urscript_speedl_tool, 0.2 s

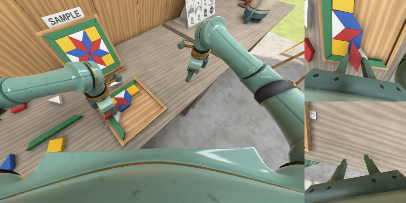R 191 398 372, -2 100 0, 37 1 93, 52. L -182 414 189, -1 100 0, 60 1 -80, 37. Base. Camera 484, 0 88 48, 100 0 0

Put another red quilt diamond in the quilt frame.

speedl(in_tool([0.000, 0.000, 0.000, 0.00, 0.00, 0.00]), a=5) # right
rq_move(134) # right
speedl(in_tool([0.108, 0.092, 0.016, 0.00, 0.00, -0.23]), a=5) # left
rq_move(191) # left
set_base([0.000, 0.000, 0.00])
